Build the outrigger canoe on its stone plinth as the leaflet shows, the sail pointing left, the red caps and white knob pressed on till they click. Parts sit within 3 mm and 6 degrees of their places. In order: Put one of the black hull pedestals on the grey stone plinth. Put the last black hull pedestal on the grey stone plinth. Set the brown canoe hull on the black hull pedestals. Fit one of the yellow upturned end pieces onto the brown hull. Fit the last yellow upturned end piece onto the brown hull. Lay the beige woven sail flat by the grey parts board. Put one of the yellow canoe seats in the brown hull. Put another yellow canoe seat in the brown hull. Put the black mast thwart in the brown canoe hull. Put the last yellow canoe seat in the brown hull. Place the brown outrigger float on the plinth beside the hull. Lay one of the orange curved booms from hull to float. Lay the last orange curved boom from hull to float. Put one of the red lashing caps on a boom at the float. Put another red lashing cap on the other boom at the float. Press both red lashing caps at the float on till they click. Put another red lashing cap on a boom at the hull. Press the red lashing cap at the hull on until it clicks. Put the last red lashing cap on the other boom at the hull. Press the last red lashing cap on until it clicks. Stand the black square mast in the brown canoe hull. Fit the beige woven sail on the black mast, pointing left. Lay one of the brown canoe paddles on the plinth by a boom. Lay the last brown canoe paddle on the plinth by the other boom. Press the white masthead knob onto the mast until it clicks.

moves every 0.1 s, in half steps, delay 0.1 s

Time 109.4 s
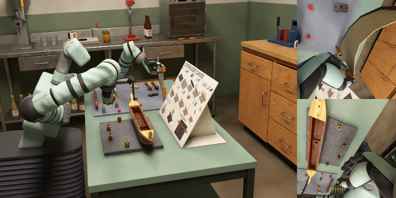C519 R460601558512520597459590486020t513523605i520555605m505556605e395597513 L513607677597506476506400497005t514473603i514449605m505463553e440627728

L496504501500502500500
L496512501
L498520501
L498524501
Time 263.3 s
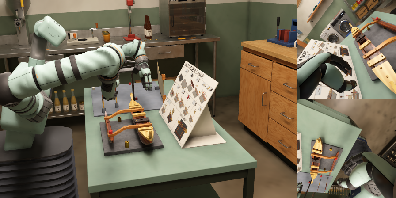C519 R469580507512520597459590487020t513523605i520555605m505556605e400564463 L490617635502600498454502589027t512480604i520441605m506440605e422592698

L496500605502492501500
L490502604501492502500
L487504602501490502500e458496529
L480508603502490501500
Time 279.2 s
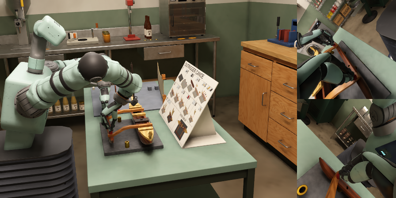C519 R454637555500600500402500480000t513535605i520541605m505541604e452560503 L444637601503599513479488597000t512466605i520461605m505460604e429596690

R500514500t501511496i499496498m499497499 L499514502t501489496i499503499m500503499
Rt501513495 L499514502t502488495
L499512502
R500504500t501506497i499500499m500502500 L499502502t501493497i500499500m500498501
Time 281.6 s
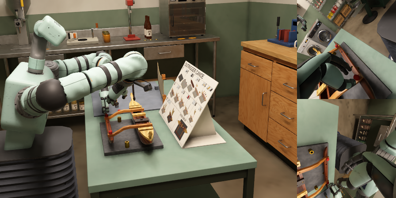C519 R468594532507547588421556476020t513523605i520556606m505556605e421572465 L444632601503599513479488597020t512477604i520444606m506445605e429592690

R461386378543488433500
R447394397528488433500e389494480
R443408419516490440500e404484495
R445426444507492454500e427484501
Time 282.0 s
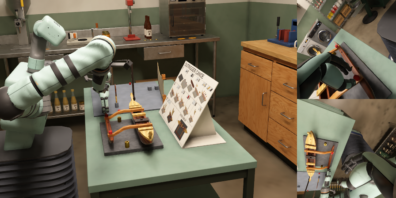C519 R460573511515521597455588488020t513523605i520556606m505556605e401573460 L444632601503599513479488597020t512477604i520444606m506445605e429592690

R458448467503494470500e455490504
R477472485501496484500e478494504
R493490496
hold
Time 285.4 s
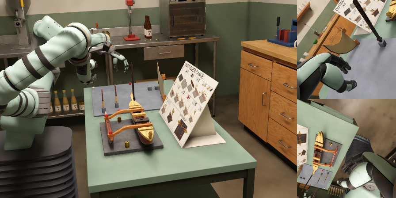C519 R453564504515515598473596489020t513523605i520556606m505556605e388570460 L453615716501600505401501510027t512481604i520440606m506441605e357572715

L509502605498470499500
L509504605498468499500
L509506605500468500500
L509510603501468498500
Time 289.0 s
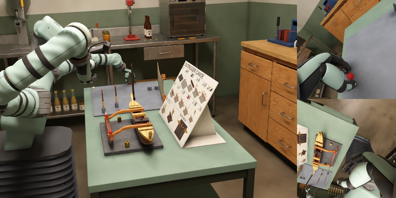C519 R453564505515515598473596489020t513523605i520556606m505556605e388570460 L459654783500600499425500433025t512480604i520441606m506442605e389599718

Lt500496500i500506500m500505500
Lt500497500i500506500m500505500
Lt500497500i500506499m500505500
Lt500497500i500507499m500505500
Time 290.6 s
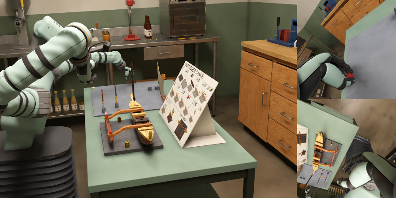C519 R453564505515515598473596489020t513523605i520556606m505556605e388570460 L459650783500600499425500433008t513473604i520453605m505451605e388598718

L496484499
hold
hold
hold
L501474498i500503499
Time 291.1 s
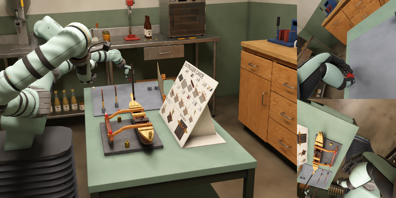C519 R453564505515515598473596489020t513523605i520556606m505556605e388570460 L459648783500600499425500433008t513473604i519453605m505451605e388596718

L501448496500504500500t500494499
L505422489499506502500
L513404483499508502500t500495499i499502500m500503499
L524398476500508500500
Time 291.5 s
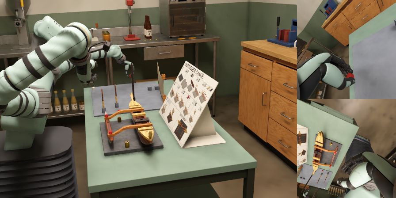C519 R453564505515515598473596489020t513523605i520556606m505556605e388570460 L460638782500600499424499435008t513473604i520453605m505451605e388593718

L531402465500508500500e530458484
L539412453499508502500e533462480
L546422443499508502500
L551436434500508500500i500502499
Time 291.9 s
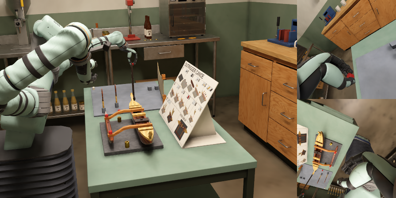C519 R453564505515515598473596489020t513523605i520556606m505556605e388570460 L467617775499600499420499440009t513473604i519452605m505451605e394584715

L551444425500508500500t499495499
L547456418500508500500
L545464411500510500500
L542472406498510501500
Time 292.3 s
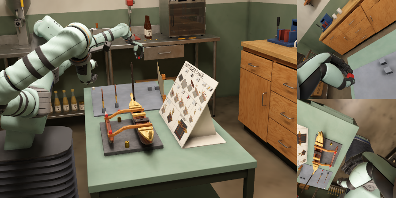C519 R453564505515515598473596489020t513523605i520556606m505556605e388570460 L480605757498600499416498446009t512473604i520453605m505451605e398579712

L539480403498508501500
L533486401500508500500e509488490
L527488400498508499500
L524490399498508501500
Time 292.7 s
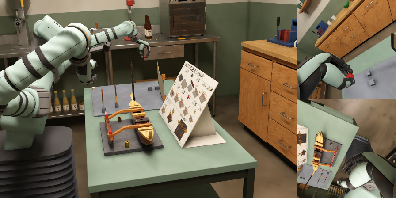C519 R453564505515515598473596489020t513523605i520556606m505556605e388570460 L489601738498600499413498451009t512473604i520453605m505451605e400577711

L520494397498510501500
L516498396498510501500
L512498395498508501500t501495499
L506498393498508499500
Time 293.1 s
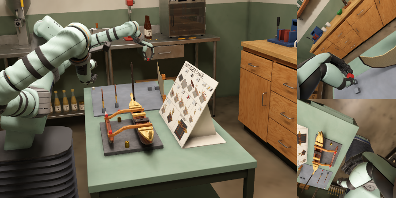C519 R453564504515515598473596489020t513523605i520556606m505556605e388570460 L494601712497600499410496457009t512473604i520453605m505451605e403576709

L502496394498508499500
L497498397498510501500e520486483
L493500396498510501500
L487500396498508501500
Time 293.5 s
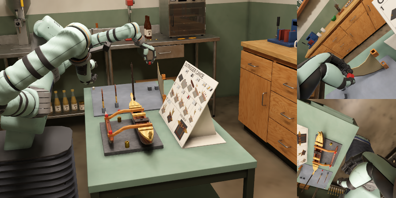C519 R453564504515515598473596489020t513523605i520556606m505556605e388570460 L495601692497600499407496462009t512473605i520453605m505451605e406574706

L485502395498508501500
L480504398498508501500
L474506398498508501500
L467512401499510502500
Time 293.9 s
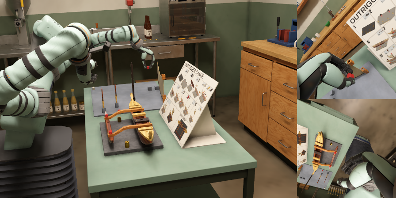C519 R453564504515515598473596489020t513523605i520556606m505556605e388570460 L492602666496600498405495469009t512473605i520453605m505451605e412571701

L461516405498510501500
L456524410498508501500
L453532418498508501500
L458540436498508501500
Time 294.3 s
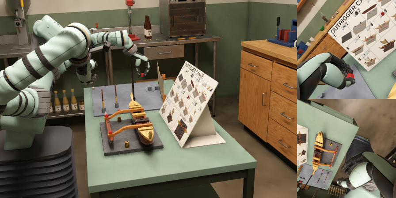C519 R453564504515515598473596489020t513523605i520556606m505556605e388570460 L485606647495600498403495474009t512473605i520453605m505451605e415569698

L466544453498506501500
L478540475499504502500
L490530491500504500500
L494516498
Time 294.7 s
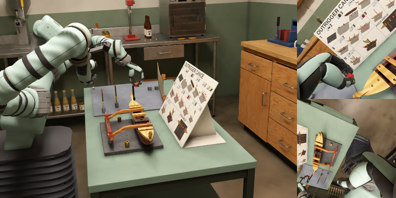C519 R453564504515515598473596489020t513523605i520556606m505556605e388570460 L478616635494600498402494479009t512473605i520453605m505451605e418571696

hold
L498496501
hold
hold
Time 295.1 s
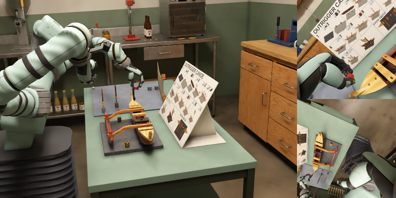C519 R453564504515515598473596489020t513523605i520556606m505556605e388570460 L478618635495600498402494480009t512473605i520453605m505451605e418572696

hold
L497498503
L496498505
hold
hold
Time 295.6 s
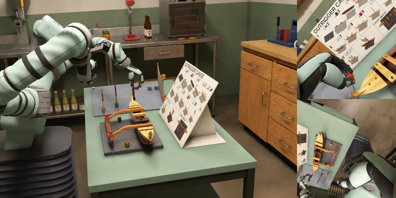C519 R453564504515515598473596489020t513523605i520556606m505556605e388570460 L478618635495600497402494480009t512473605i520453605m505451605e418572696

hold
Lt501494498m500503499 B500497500
B500489500
B500478500
L500496494 B501467500
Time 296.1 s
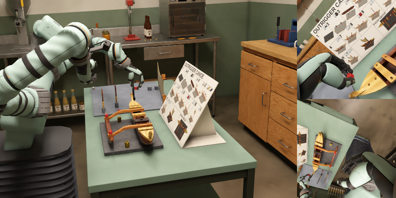C519 R454563504515515598474596489020t513523605i520556606m505556605e388570458 L478618634495600497402494480008t512473604i520452605m506451605e419572694

B501456501
B501448501
B501442501
B501438500
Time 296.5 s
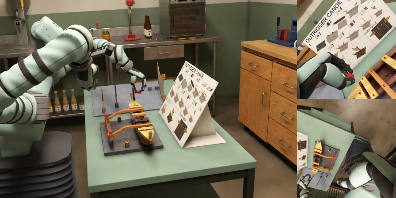C519 R458564485515515598473596489020t513523605i520556606m505556605e392570440 L482618616494600497402494480008t513473604i520452605m506451606e422572677

B501436500
B501436501
B501438501
B501443500
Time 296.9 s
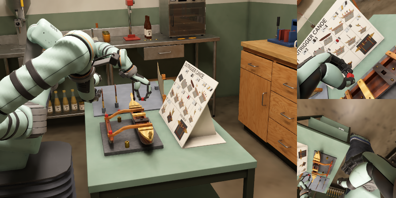C519 R465564454515515598473596489020t513523605i520556606m505556605e400570406 L489618585495600498402494479008t513473604i520452605m506451606e429572643

B500451500
B500460501
B501469501
B500480500
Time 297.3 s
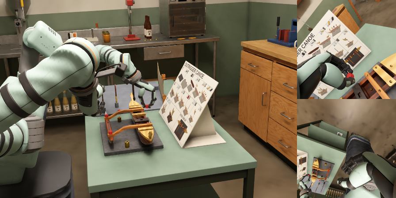C519 R469564434515515598474596489020t513523605i520556606m505556605e404570388 L493618565495600498402494479008t513473604i520452605m506451606e433572626

hold
hold
hold
hold
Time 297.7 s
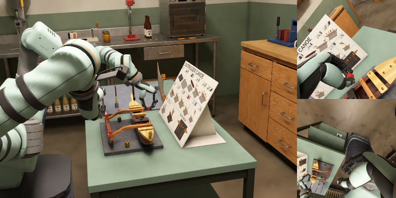C519 R470564431515515598473596489020t513523605i520556606m505556605e405570386 L494618562495600498402494479008t513473604i520452605m506451606e433572624

hold
hold
hold
hold
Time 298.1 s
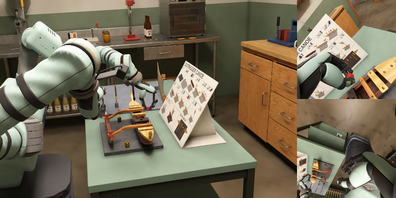C519 R470564431515515598473596489020t513523605i520556606m505556605e405570386 L494618562494600498402494479008t513473604i520452605m506451606e434572623

hold
hold
L499512502
L499528502
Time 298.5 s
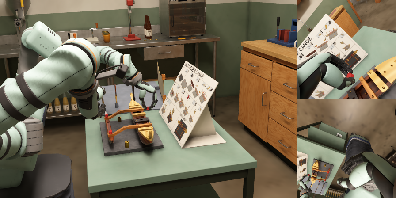C519 R470564431515515598474596489020t513523605i520556606m505556605e405570386 L494618563495600497402494479008t513473604i520452605m506451606e433572623

L499540502
L499544502
L499536504
L498522501
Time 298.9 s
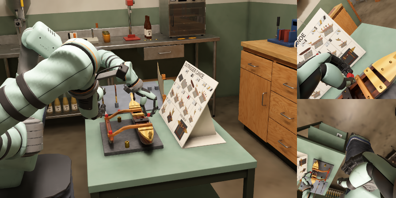C519 R470564431515515598473596489020t513523605i520556606m505556605e405570386 L494627563494600498402494479008t513473604i520452605m506451606e435577624

L496510501
hold
L498498501
hold
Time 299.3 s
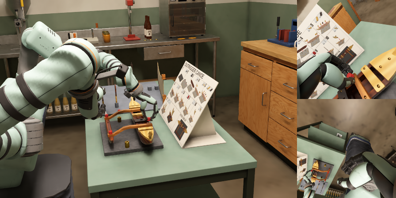C519 R470564431515515598474596489020t513523605i520556606m505556605e405570386 L494630563495600497402494479008t513473604i520452605m506451606e435579624

L498498501501500498500
L498496501505500489500
L498496501511500483500
L498498501
L498502501503500497500
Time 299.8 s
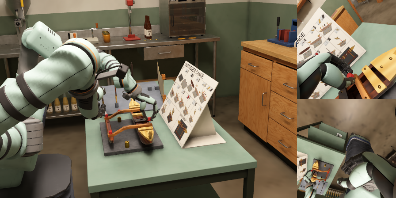C519 R470564431515515598474596489020t513523605i520556606m505556605e405570387 L494630563502600503402503479008t513473604i520452605m506451606e436578624

L498506501
L498506501
L498506501
L498508501
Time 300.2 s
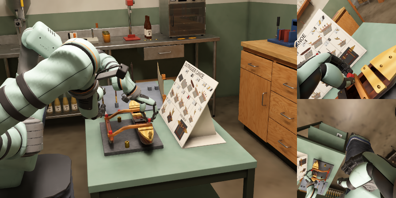C519 R470564431515515598473596489020t513523605i520556606m505556605e405570386 L494632563503600503402503479008t513473604i520452605m506451606e436579624

L498506501
L497504503
hold
L498498501
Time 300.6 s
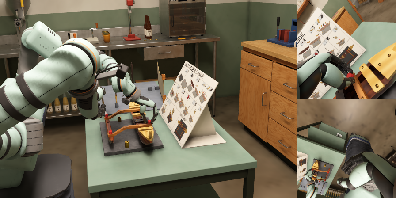C519 R470564431515515598474596489020t513523605i520556606m505556605e405570386 L494634563503600503402503479008t513473604i520452605m506451606e436580624

hold
hold
Lt500497499i500501499
Lt500499500i500501500m500501500
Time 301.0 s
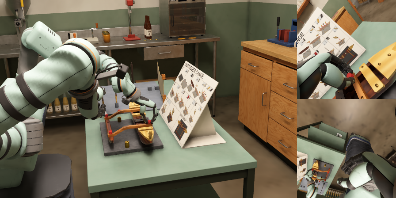C519 R470564431515515598474596489020t513523605i520556606m505556605e405570386 L494634563503600504402503479008t513473604i520452605m506451606e436580624

Lt500501500i500499500m500499500
Lt500501500m500498500
Lt500502500i500498500m500498500
Lt500502500i500497500m500497500
Lt500506500i500492500m500493500
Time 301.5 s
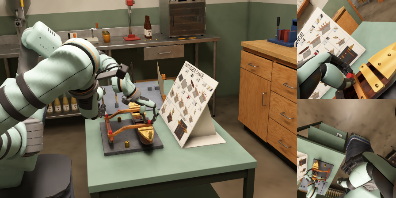C519 R470564431515515598473596489020t513523605i520556606m505556605e405570386 L494634563503600503402503479013t512475604i520450605m506448606e436580624

Lt500508500
Lt501508500i500494500
hold
L498496501t501504500
